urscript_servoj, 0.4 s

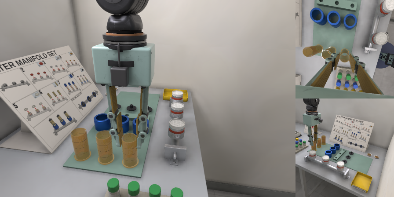R joints 8 39 119 0 22 82, 681 -94 98, 0 0 -100, -100 -1 0, 41. Torso joints 147. Camera 582 267 389, 13 -90 -43, -99 -15 2
servoj([0.1426, 0.6734, 2.0819, -0.0053, 0.3904, 1.4236])
rq_move(195)
set_torso([0.147])

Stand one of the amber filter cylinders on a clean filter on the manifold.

servoj([0.1626, 0.6398, 2.0845, -0.0045, 0.4210, 1.4029])
rq_move(199)
